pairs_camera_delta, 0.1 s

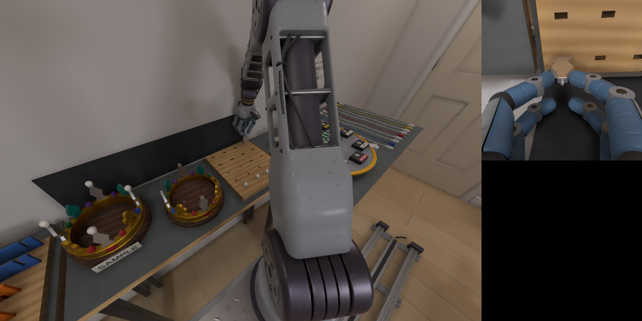R 14 -153 816, -10 67 74, -79 40 -46, 16, tips 18 -16 147, 18 16 146, -18 16 146, -18 -16 146. Camera 487, 0 -76 -65

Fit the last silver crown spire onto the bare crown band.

position x=+0 y=+0 z=+0 rotation rx=+0.1 ry=+0.0 rz=+0.0 grip=-2 thumb thumb_x=+0 thumb_y=+3 thumb_z=+0 index index_x=+0 index_y=-1 index_z=+1 middle middle_x=+0 middle_y=-1 middle_z=+1 ring ring_x=+0 ring_y=+0 ring_z=+1
